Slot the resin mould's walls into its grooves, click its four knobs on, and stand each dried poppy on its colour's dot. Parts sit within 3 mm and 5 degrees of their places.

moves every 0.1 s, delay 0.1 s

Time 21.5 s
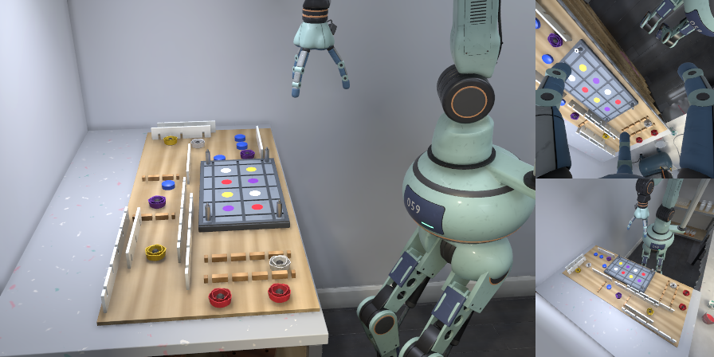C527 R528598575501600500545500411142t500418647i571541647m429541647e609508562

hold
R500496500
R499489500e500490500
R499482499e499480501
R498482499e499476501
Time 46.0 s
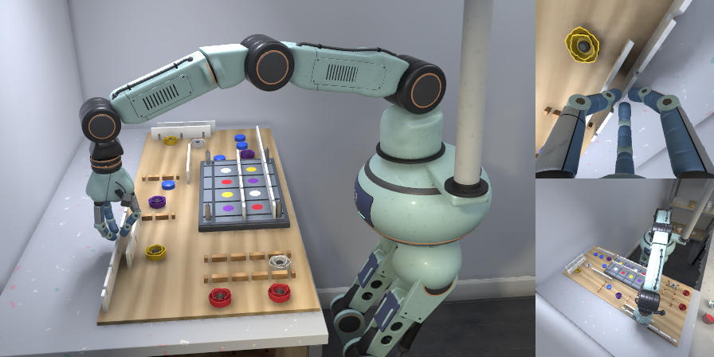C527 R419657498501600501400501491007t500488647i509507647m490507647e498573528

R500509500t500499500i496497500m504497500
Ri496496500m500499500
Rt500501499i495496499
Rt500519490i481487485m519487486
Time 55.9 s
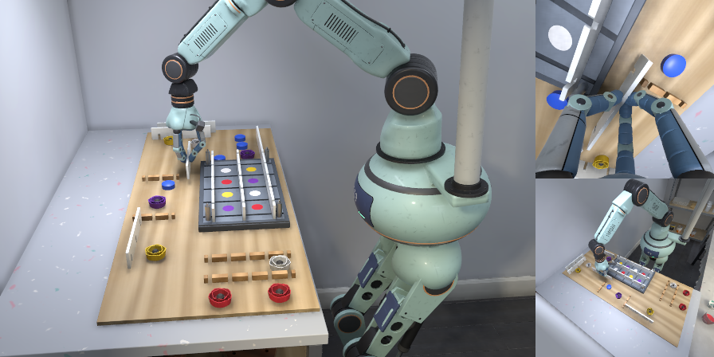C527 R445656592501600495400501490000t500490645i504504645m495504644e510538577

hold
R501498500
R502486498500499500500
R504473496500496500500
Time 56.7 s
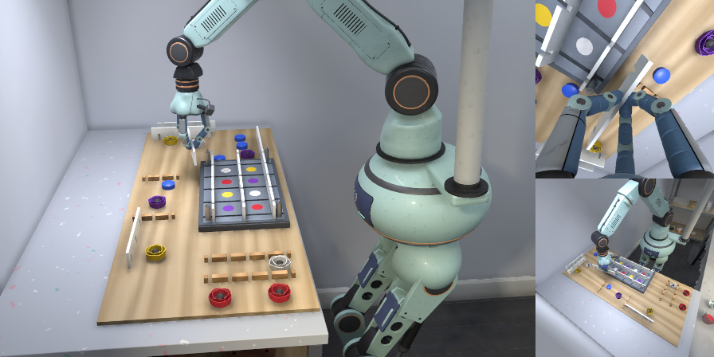C527 R451643585501600495405499470000t500489645i504504645m495504644e518527572

R519498482500482500500
R519499481500482500500
R519500481500482500500
R519500481500482500500
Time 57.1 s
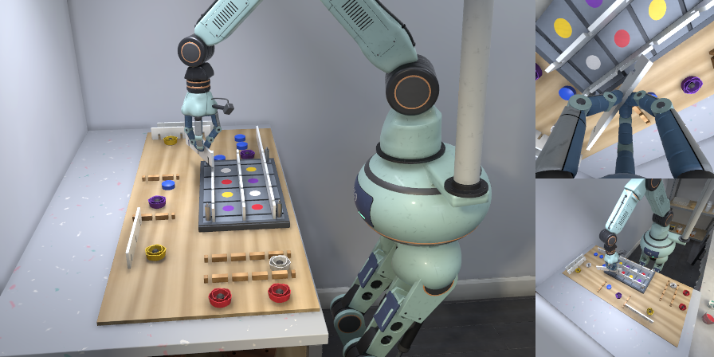C527 R461642576502600496418499442000t500489645i504504645m495504644e524522568

R519500482500482501500
R519500482500482501500
R520499482500482500500
R519500482500482500500
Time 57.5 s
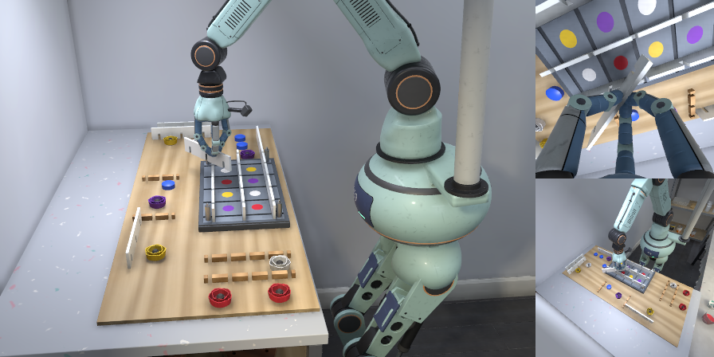C527 R468642569501600496435498424000t500489645i504504645m495504644e529517564

R519500482500482500500
R519500481500482500500
R519500481500482500500
R519500481500482500500
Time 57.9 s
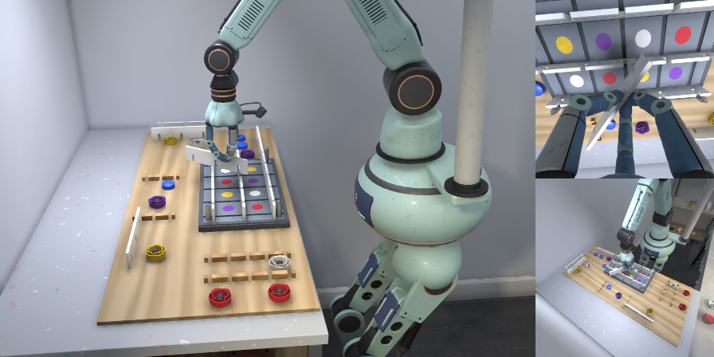C527 R477642561502600497458498409000t500489645i504504645m495504644e534514560

R520500482500482500500
R520499482500482500500
R519500482500482500500
R519500482499483500500
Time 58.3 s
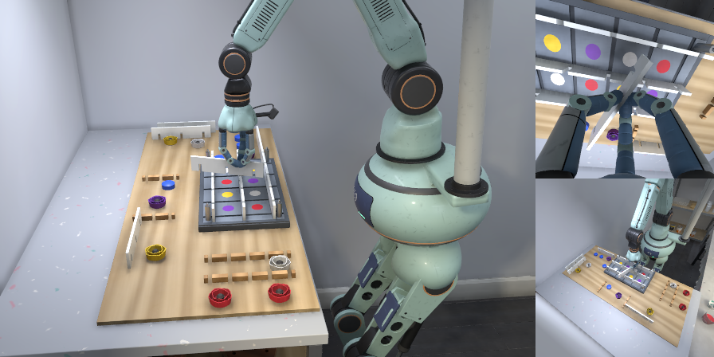C527 R485642553502600498484498401000t500489645i504504645m495504644e539511557

R518501482499483500500
R517502483500484500500
R514504487500488500500
R508505492500492500500
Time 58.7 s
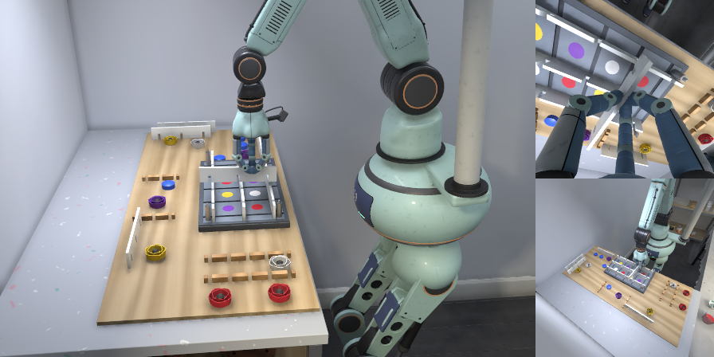C527 R493643546502600498507498400000t500489645i504504645m495504644e542509555

R503503497
R501502499
hold
hold
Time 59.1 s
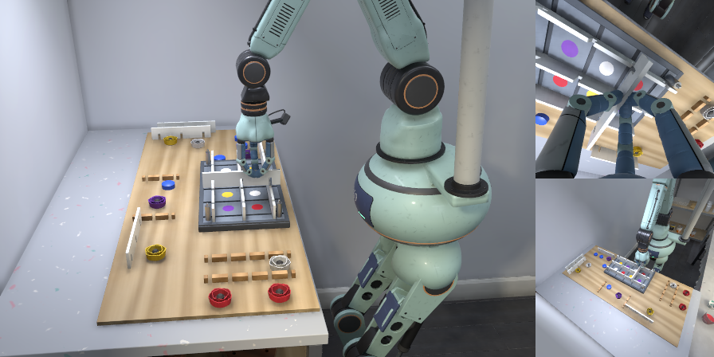C527 R493644545502600498510498401000t500489645i504504645m495504644e542510554

R500504500499500500500
R500510500
R499514500
R500514500
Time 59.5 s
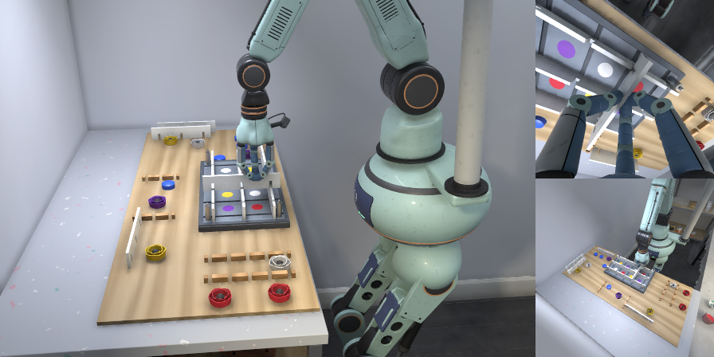C527 R493647545503600497510497401000t500489645i504504645m495504644e538511554

R500512500
R500509500
R500510500
R500511500
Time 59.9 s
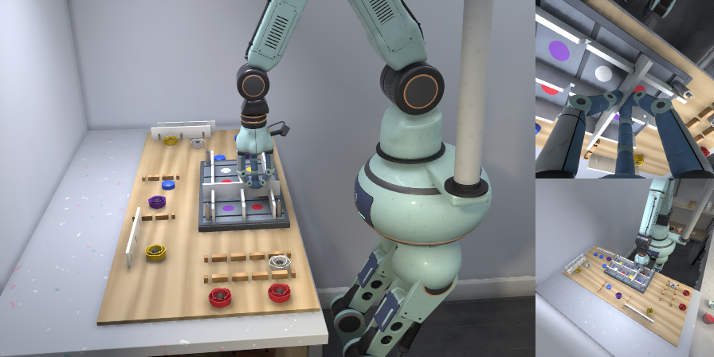C527 R493653545503600497510497401000t500489645i504504645m495504644e534514553

R500507499
hold
R500500501
R500501502
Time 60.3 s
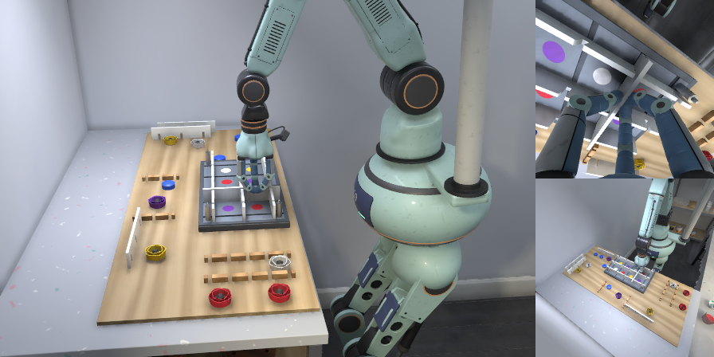C527 R493654545503600497510497401000t500489645i504504645m495504644e533515553

R500501501
R500501499
R500502499
R500503500
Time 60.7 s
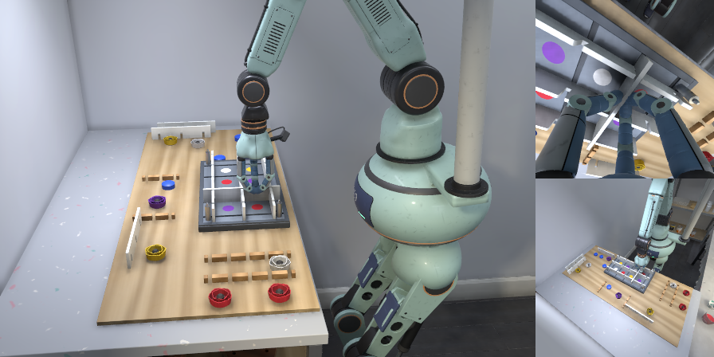C527 R493655545503600497510497401000t500490645i504504645m495504644e532515553

hold
hold
R500500500
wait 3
Rt500525483i471481471m530482472
Rt500505498i494496497m506496497
Rt500498500i502501500m498501500
